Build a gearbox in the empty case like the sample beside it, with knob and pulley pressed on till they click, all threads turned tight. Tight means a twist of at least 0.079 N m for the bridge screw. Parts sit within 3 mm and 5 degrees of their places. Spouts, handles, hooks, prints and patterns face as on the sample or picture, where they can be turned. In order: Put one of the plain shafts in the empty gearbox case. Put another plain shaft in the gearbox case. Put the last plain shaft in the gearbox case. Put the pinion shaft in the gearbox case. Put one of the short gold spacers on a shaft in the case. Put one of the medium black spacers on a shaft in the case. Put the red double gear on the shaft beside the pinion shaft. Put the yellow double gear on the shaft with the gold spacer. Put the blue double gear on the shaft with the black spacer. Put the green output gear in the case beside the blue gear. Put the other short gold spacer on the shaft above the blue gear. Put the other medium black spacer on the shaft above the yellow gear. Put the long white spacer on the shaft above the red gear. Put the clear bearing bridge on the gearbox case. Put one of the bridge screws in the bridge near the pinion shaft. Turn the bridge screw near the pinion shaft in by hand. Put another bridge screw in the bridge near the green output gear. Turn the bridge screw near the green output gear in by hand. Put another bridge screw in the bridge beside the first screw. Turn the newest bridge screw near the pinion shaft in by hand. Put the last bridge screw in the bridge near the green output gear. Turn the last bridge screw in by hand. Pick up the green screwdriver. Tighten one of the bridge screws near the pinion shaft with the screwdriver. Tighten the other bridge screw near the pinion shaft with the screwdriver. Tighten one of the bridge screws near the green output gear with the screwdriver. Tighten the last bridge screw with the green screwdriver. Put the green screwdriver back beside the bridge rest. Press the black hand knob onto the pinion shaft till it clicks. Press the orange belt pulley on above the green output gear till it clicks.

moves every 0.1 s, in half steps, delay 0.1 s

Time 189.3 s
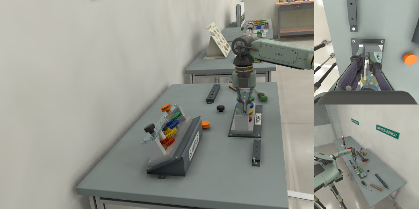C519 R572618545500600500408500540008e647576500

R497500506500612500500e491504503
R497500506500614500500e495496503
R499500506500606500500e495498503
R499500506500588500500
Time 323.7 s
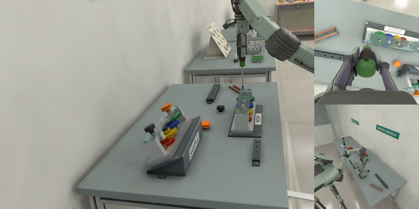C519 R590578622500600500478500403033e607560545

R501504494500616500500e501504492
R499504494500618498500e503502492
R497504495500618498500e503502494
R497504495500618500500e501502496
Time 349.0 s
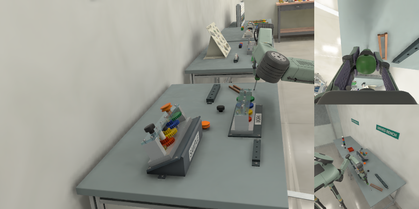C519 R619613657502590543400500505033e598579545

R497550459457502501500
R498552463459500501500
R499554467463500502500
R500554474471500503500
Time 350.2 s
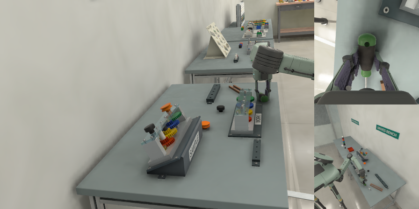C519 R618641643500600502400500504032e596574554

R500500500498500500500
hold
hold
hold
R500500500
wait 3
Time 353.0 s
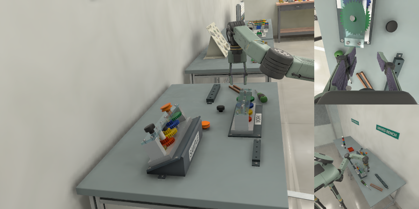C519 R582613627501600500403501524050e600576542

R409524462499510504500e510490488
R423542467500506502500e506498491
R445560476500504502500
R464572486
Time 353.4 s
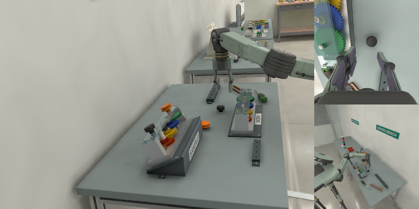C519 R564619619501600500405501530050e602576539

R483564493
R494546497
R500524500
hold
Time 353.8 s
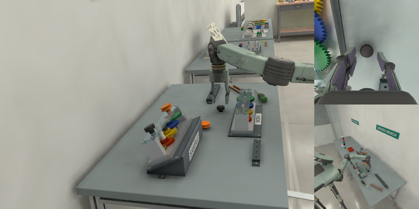C519 R560631618500600500405500531050e601582538

hold
R500500500
R500502502
R498514502
R498526502
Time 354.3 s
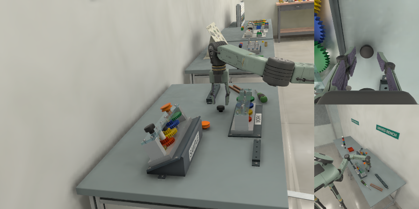C519 R560632618500600500405500531050e601583538

R500532500
R500530500
R500518500
hold
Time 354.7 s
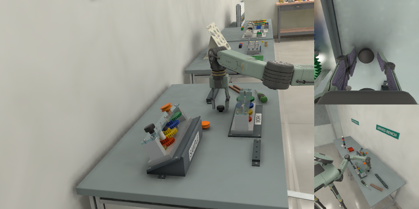C519 R560639618500600500405500531050e600586537

hold
hold
R500500500500500500476
hold
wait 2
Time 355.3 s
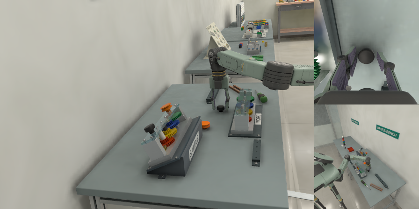C519 R560639618500600500405500531047e600586537

hold
hold
hold
hold
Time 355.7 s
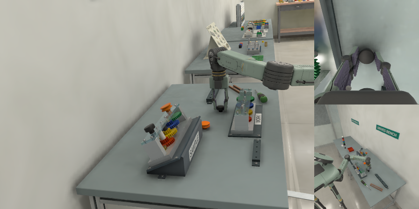C519 R560639618500600500405500531036e600586537

hold
hold
R500480498
R501460496
R502438488
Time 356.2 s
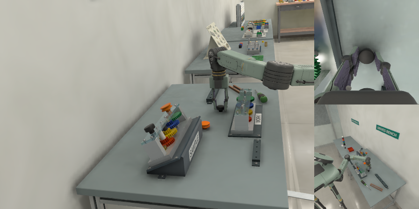C519 R560637618500600500405500531036e600585537

R504424478
R505416472
R508420467
R510428453
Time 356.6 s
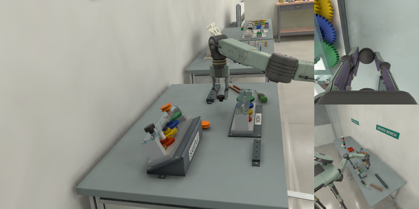C519 R561622614499600500405499531036e603578535

R512440439
R516454419
R520470408
R521482400e562492435
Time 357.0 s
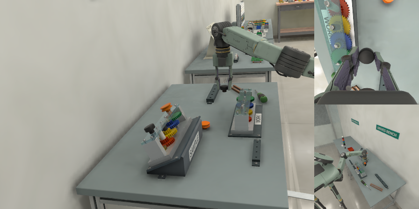C519 R564609601499600500405499531036e611573527

R520492396e574484437
R522498396e571496441
R522500394e566510444
R521500400e571498453
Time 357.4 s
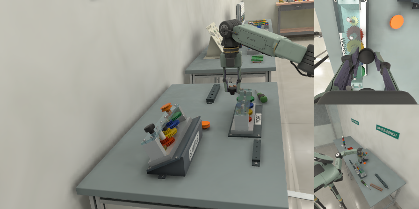C519 R568606578499600500405499531036e626572513

R518504408e571486463
R512516441e547496475
R504526474
R501520494
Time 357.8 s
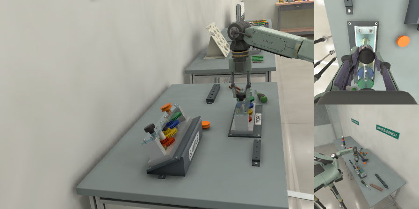C519 R572608560499600501405499531036e640572505

hold
R500500500
hold
hold
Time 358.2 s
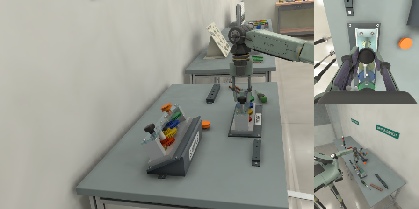C519 R572610559500600500405500531036e640573504

hold
R500502500
R500508500
R500510500
R500510500
R500510500
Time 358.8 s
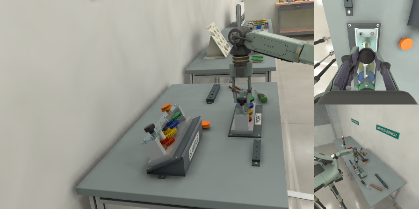C519 R572612559500600500405500531036e640574504

R500510500
R500510500
hold
hold
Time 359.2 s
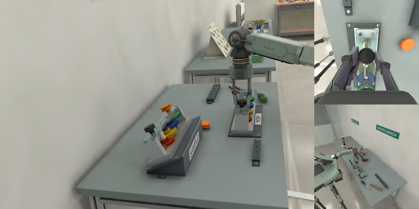C519 R572614559500600500405500531036e640575503

hold
R500504500
R500510500
R500512500
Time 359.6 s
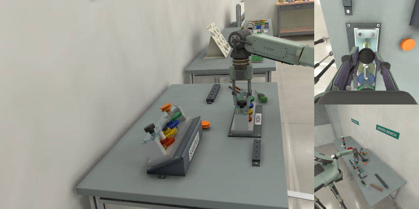C519 R572614559500600500405500531036e640575503

R500516500
R500520500
R500524500500500498500
R498528500
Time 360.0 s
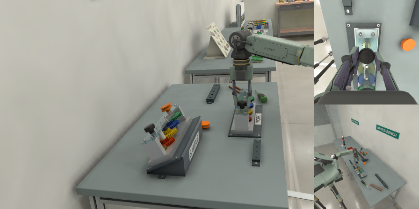C519 R572615559499600500405499531036e640575503

R498532502
hold
R498534500
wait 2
R498526500
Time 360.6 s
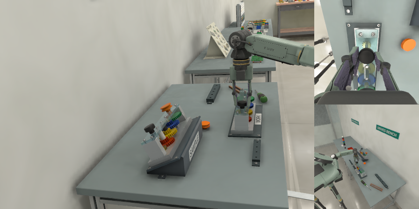C519 R572615559499600500405500530036e640575503

R498518500
R498510500
R498504500
R500502500
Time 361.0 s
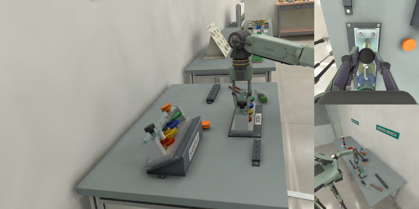C519 R572615559500600500405500531036e640575503

hold
hold
R500502500500500500512
hold
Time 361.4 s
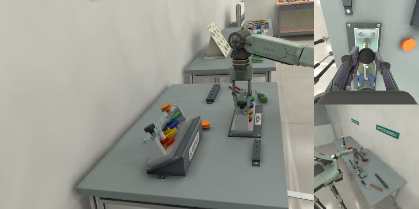C519 R572615559500600500405500531036e640575503

hold
hold
hold
hold
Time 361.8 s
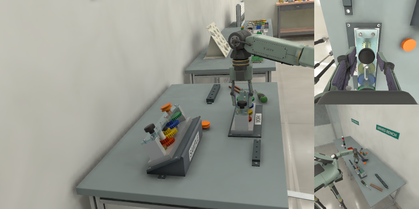C519 R572615559500600500405500531048e640575503

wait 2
R500482500500500500510
R493464503
R470460511
R442470519
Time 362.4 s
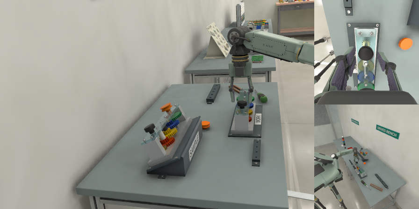C519 R571610560500600500405500531057e639573504

R416484526
R406500531
R405520533
R412538530
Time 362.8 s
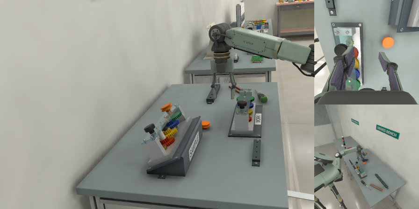C519 R553607566501600500405501531058e626571514

R429556522
R444568517
R457576513
R470574511
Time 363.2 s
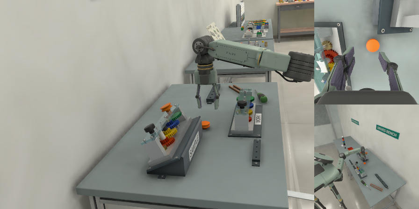C519 R539620570501600500405501530058e614576523

R481562507
R489544504
R496522501
hold
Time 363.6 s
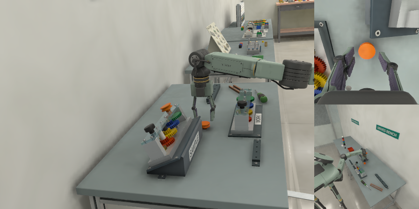C519 R535632572500600500405500530058e610582524

hold
R500514498
R500530498
R500536500
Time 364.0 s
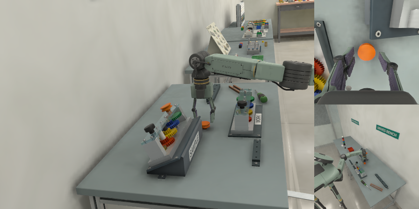C519 R535634571500600500405500530058e610583523

R500530500
R500516500
hold
hold
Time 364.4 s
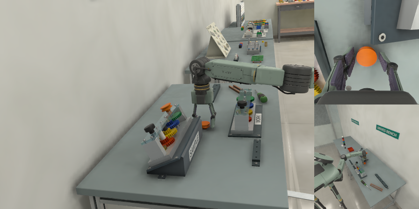C519 R535639571500600500405500530058e610586523

hold
R500500500500500500476
hold
hold
hold
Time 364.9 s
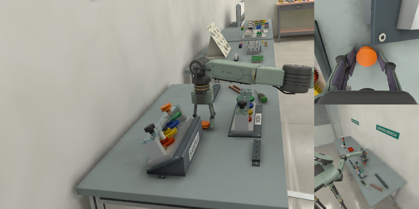C519 R535639571500600500405500530049e610586523

hold
hold
hold
hold
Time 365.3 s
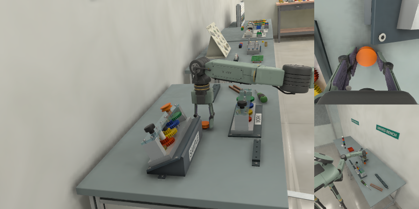C519 R535639571500600500405500530045e610586523

hold
hold
R502480502
R504458503
R511434508
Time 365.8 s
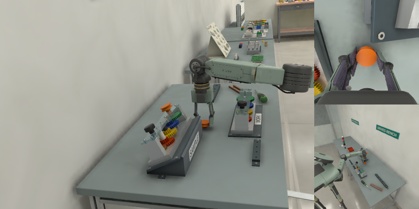C519 R535636572500600500405500531045e610586523

R518422513
R526414517
R531420520
R544428530
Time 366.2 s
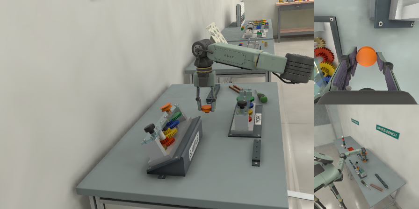C519 R539619575500600500405500530045e612578524

R556442538
R571458549
R584472555
R591484560
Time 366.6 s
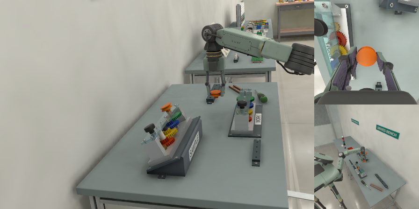C519 R553608584499600500405499531045e616570524

R593492562
R593498564
R591500562
R589502560
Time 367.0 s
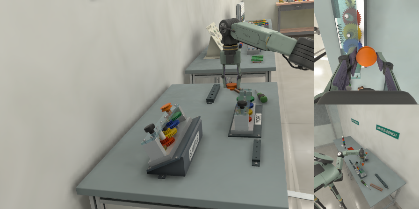C519 R573606597499600499405499531045e619566522

R582504555
R554516538e491506505
R525526518e480532501
R507522507e482532497
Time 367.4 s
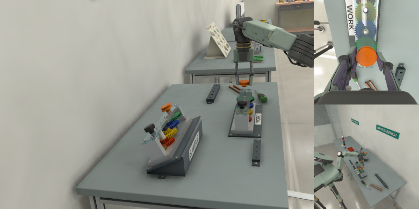C519 R587608607499600499405500531045e619563524

hold
hold
hold
R500502500
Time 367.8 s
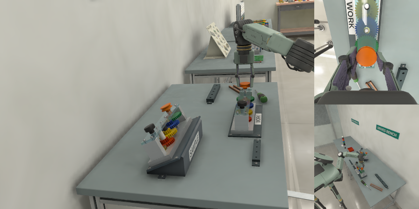C519 R587610607500600500405500530045e617567524

R500506500
R500510498
R500512498
R498510500
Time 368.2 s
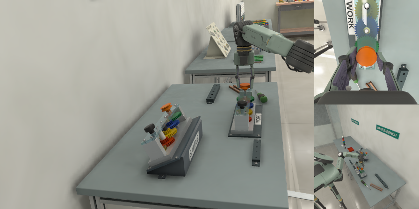C519 R588612607500600500405500531045e617568523

R498510500
R500510500
R500508500
hold
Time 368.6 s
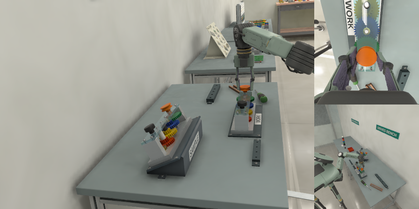C519 R587614607500600500405500531045e617569523

hold
hold
R500504500
R500508500
R500512500
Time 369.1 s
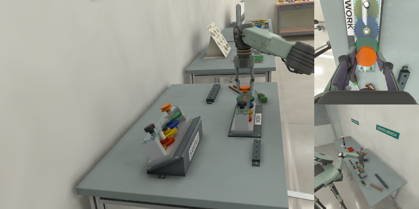C519 R587615607500600500405500531045e617569523

R500514500
R500520500
R500524500
R500530500
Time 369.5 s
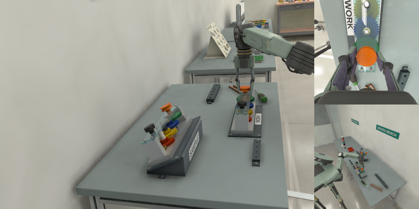C519 R587615607500600500405500530045e617569523

R500534500
hold
hold
R498524500
R498516500
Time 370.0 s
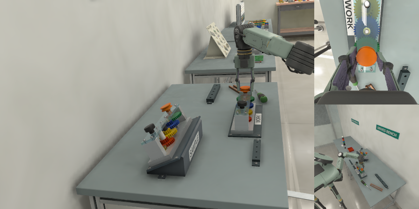C519 R588615607499600500405500530045e616569523

R498510500
R500502500
hold
hold
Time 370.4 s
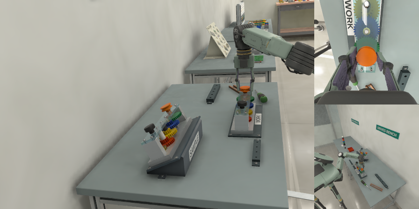C519 R587615607500600500405500530045e617570523

R500502500500500500512
hold
hold
hold
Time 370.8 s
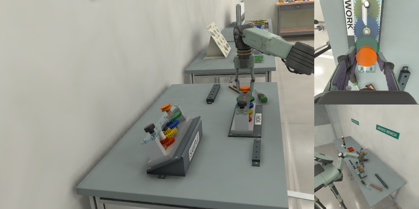C519 R587615607500600500405500530051e617570523

hold
hold
R500484500500500500513
R500468500
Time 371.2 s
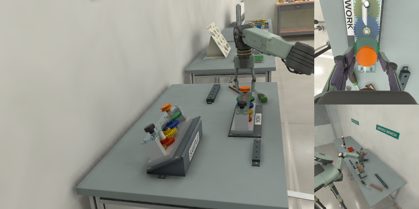C519 R587615607500600500405500530057e617570523

R496448501
R489432502
R470430509
R451434516
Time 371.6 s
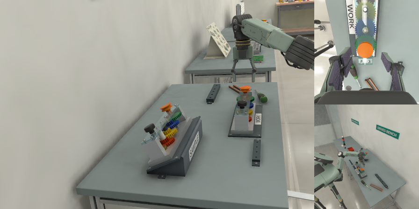C519 R586602607500600500405500530070e617565525

R442448519
R442462519
R453472514
R468482509
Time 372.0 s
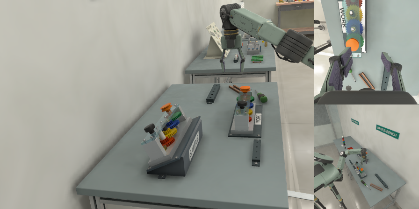C519 R574592611501600500405501531070e613560534

R483492503
hold
hold
hold
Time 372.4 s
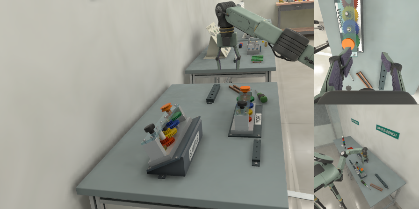C519 R571590612500600500405500531070e611560538

hold
hold
hold
hold
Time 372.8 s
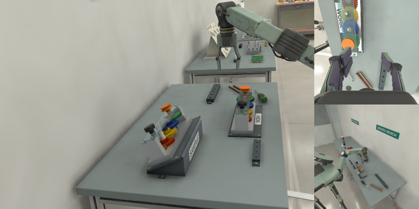C519 R571590612500600500405500531070e611560537

hold
hold
hold
hold
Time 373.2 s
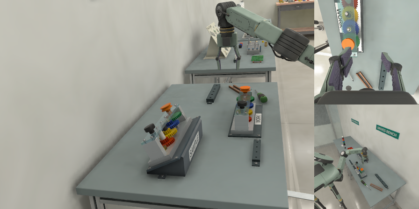C519 R571590612500600500405500531070e611560537

done
